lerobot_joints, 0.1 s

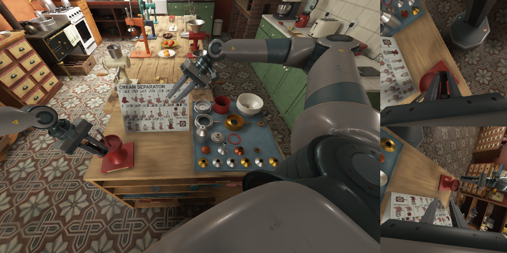R joints 94 67 -99 108 -59 49 42, 595 -250 1181, 18 69 -70, 18 68 71, 36. L joints 102 30 -127 98 -67 48 93, 598 121 1033, -8 -27 -96, -65 74 -16, 22. Torso joints 880. Base. Head -32 50. Camera 122 -41 1599, 54 -33 -77, -53 -85 0
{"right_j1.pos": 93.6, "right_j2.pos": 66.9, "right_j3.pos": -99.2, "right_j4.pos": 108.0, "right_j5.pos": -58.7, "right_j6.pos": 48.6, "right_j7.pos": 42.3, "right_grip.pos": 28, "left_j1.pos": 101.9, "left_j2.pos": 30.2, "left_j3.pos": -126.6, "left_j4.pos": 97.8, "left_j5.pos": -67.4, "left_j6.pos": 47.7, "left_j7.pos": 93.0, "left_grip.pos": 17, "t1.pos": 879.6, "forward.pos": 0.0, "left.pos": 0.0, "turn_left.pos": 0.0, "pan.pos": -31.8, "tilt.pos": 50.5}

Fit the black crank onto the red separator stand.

{"right_j1.pos": 93.5, "right_j2.pos": 66.9, "right_j3.pos": -99.3, "right_j4.pos": 107.9, "right_j5.pos": -58.7, "right_j6.pos": 48.6, "right_j7.pos": 42.2, "right_grip.pos": 28, "left_j1.pos": 101.5, "left_j2.pos": 29.8, "left_j3.pos": -127.4, "left_j4.pos": 91.1, "left_j5.pos": -69.1, "left_j6.pos": 52.6, "left_j7.pos": 101.1, "left_grip.pos": 0, "t1.pos": 880.2, "forward.pos": -0.1, "left.pos": 0.1, "turn_left.pos": 0.0, "pan.pos": -31.7, "tilt.pos": 50.4}
